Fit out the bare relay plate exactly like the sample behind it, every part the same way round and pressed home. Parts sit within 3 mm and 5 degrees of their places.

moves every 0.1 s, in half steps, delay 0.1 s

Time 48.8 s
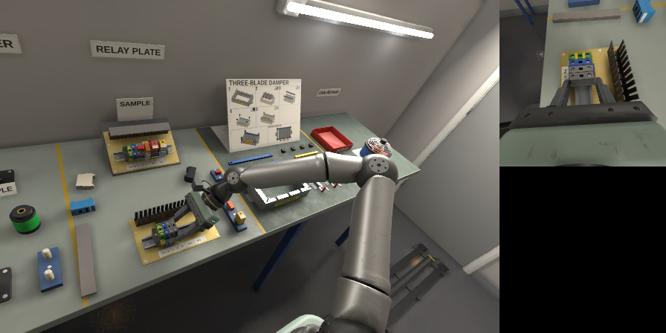C540 R486669359439570462447500585049e602588369

R500498500499500502510
hold
R500500500
hold
hold
hold
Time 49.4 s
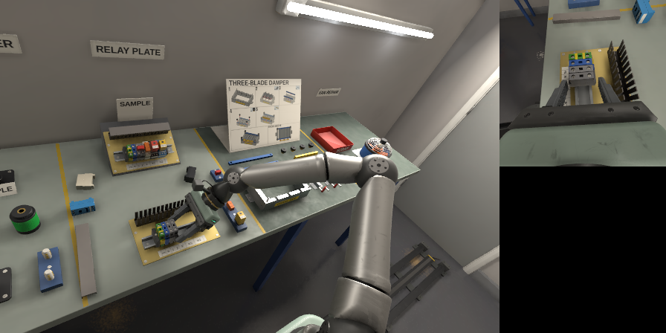C540 R486669359439569462447500585059e602589370

hold
hold
R507480504
R509456511
R485438522502502497500
R449432533503504495503
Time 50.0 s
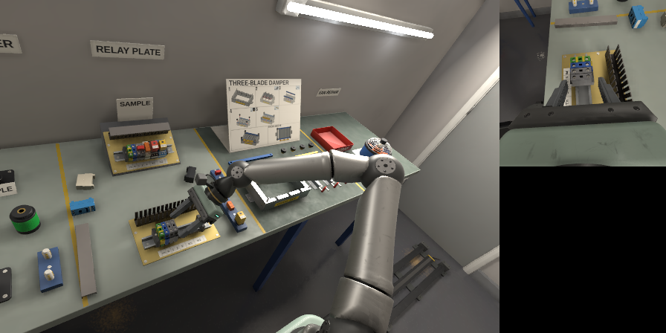C540 R485661362439570463448500585059e603584367

R413452543503508492500
R394478554503510492500
R383494556503510492500
R384498554503512492504
R383500556506512492500
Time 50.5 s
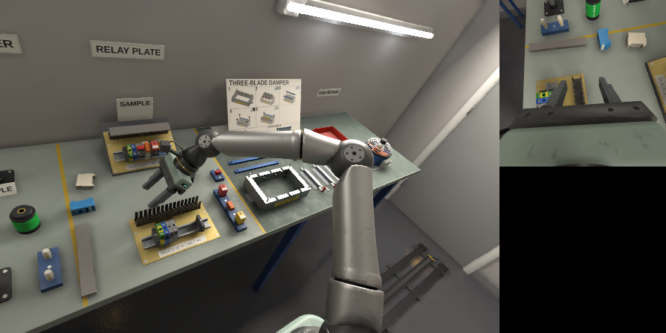C540 R457653376442575469455502589066e574583368

R384502557506512492500
R384506557504514493500
R387510557504514493504
R396518551504512493500
R407528546506510494500
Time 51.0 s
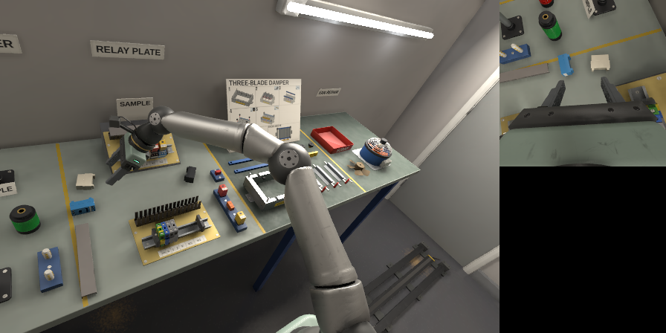C540 R426655391445580478465502594070e539597364

R431540535505508496500
R460556516
R484554506
R492536502
R496516499
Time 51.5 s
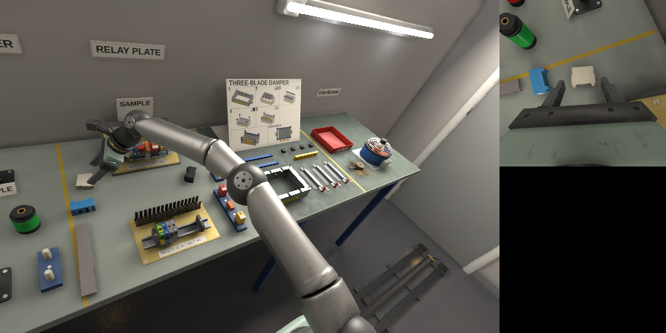C540 R415666396446582482468500595070e524611360

hold
hold
hold
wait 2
R496514499500502500500
R492528497
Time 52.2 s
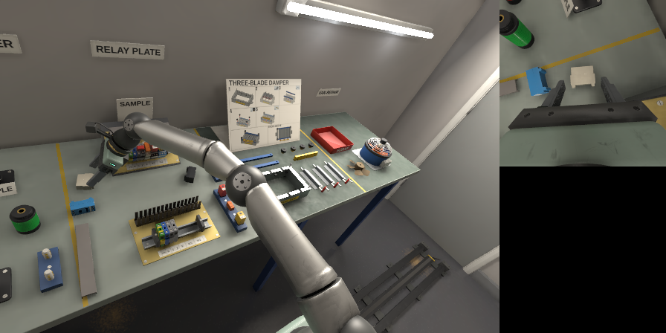C540 R414668396445582482469500595070e524612360

R491532496
R492526497
R494518498
R498508499500500500474
R500502500
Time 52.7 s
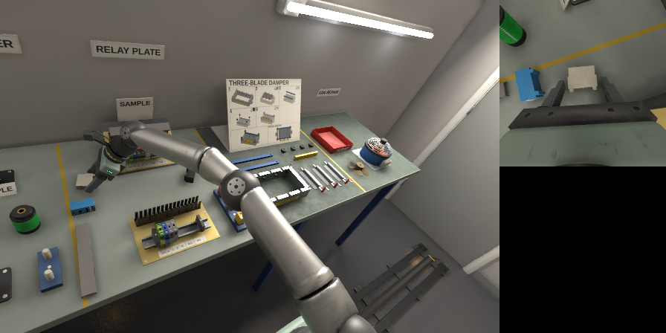C540 R413674395445582482469500595055e522615359

hold
hold
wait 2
R500480500
R507462497
R544462489500492500500e558450529
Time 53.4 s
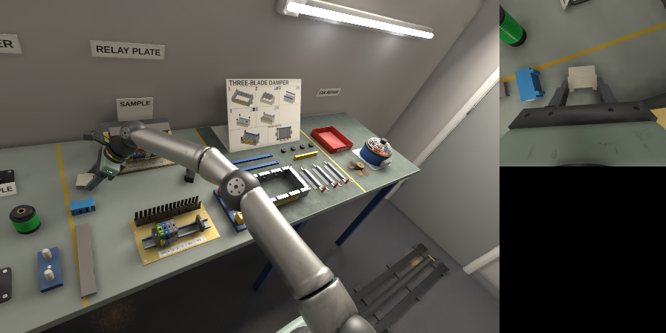C540 R413671395445582482469500595053e523613359

R584476479500484500500
R607486473500480500500
R613496468500478500500
R617502470498478499500
R611506471498478499500
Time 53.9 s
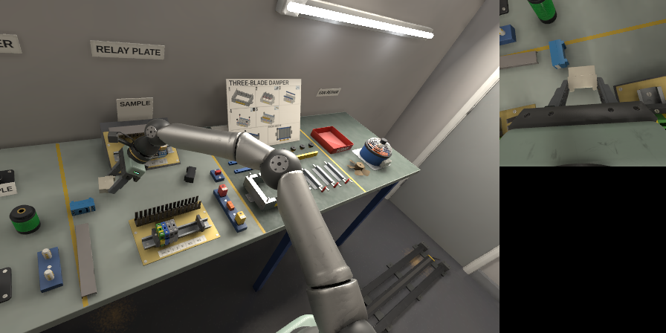C540 R438667388448582475455499589053e552596370

R583518477498482499500
R551530486498490499500
R523532494
R509524497500498500500
R503514499
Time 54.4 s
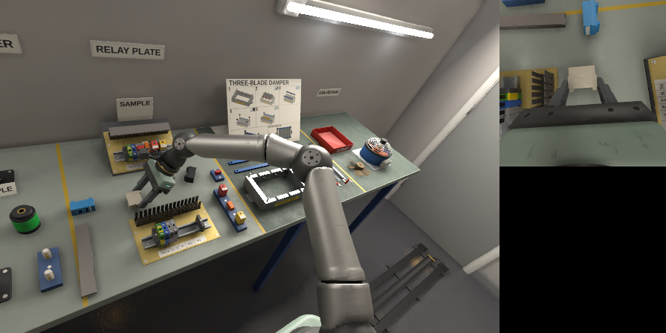C540 R454673384452582469446500584053e562595372

R500508500
hold
hold
R500500500500500500511
hold
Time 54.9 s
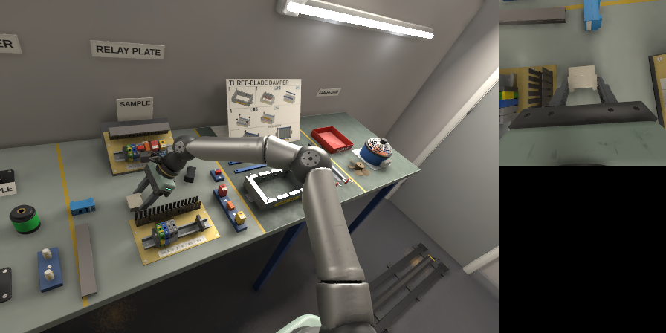C540 R454674384452582469446500584054e562596373

hold
hold
R500500500501500498500
R500502500511500483500
R500502500523500465500
R497500498529500457500
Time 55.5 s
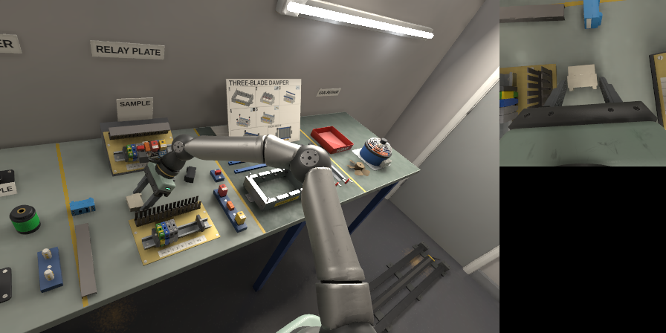C540 R454675384460588474446500584064e555590368

R498502499530500455500e413468446
R500504500530500455500
R502504501531500454500
R502500501531500454500
R500496500528500454500
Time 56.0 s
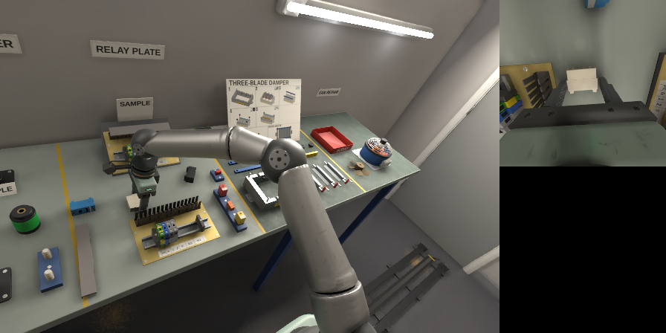C540 R454675384501600501445500584064e531586353

R500496500528500454500
R500498500531500454500
R498498499531500454500
R498496499530500455500
R500498500530500455500
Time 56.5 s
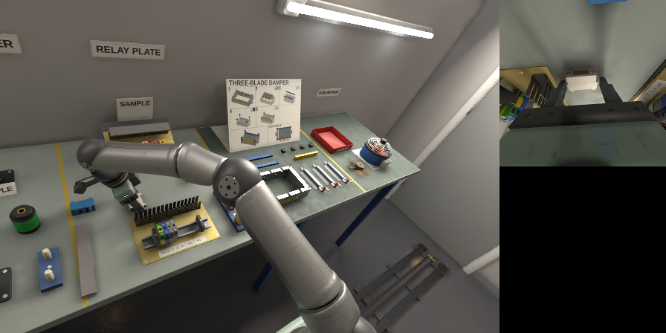C540 R454674384542586527446500584064e509599338

R500500500529500457500
R499502497519500472500
R501502498
hold
hold
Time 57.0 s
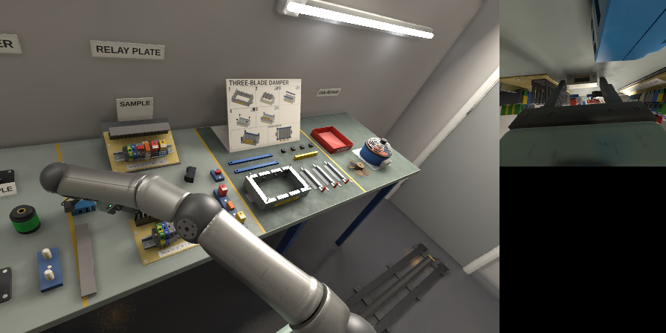C540 R454674384562567540446499584064e500611331

hold
hold
R502500501499500497500
R502502501499498497480
R502502501
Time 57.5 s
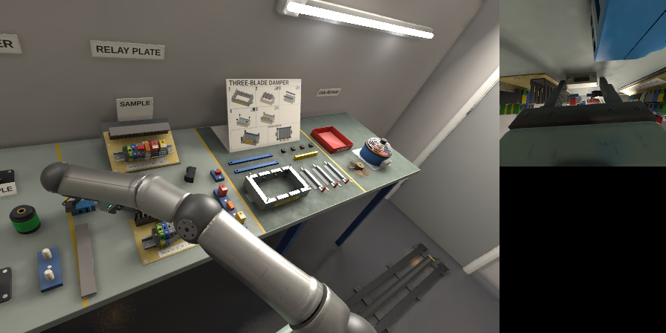C540 R454674384562567541445500584055e500612331

hold
hold
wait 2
R500480500
R501454498
R508424496496502507500
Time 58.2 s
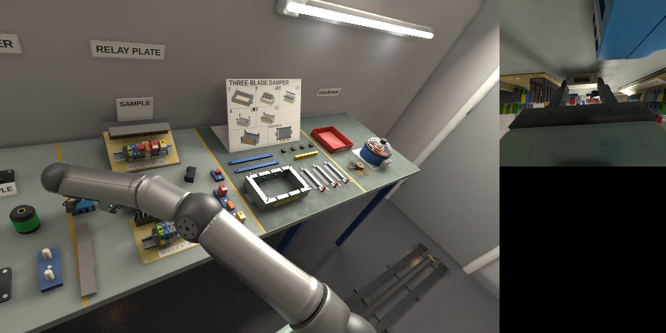C540 R454671384562567541445500583053e501608331

R516408491489502517500
R532428485480500533500e585370535
R547464476472500546500e619360546
R553484471464500553500
R551490467463500555500
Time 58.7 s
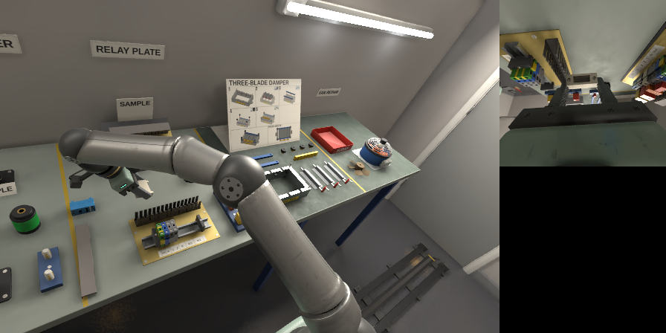C540 R463654380540587527445499584053e526575339

R553496468463502555500
R554498469463502555500
R554500469463500555500
R554502469460500555500
R553506471460500555500
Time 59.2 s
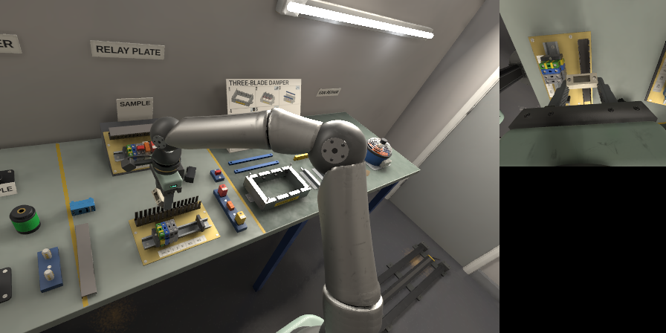C540 R478653371490599495446499584053e563557343

R552508472463502555500e643518548
R549518473464502553500e648548563
R547530476466500550500
R525540481479500534500
R500548486492500516500
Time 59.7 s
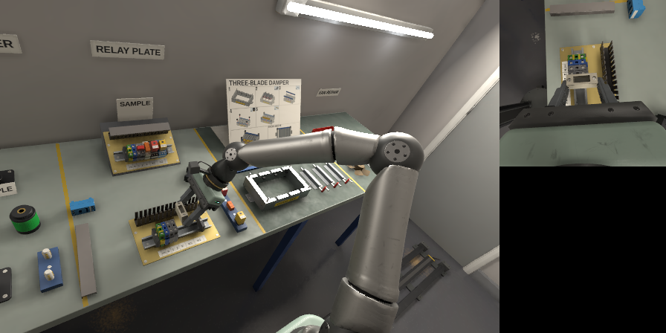C540 R491659363446577466447500585053e598570358

R488540489
R492522497
R497510498
hold
hold
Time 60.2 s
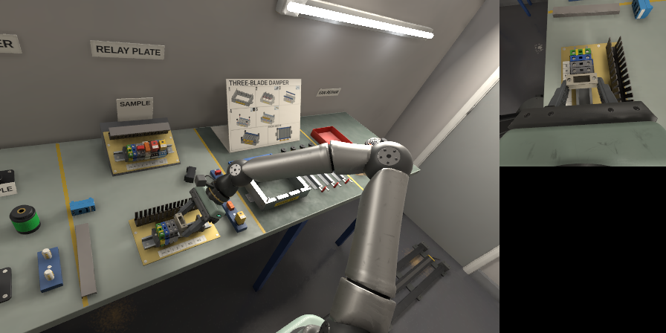C540 R489666361443575465447500585053e596574361

hold
hold
R498506499497500501500
R495512497
R497514498
R497514498
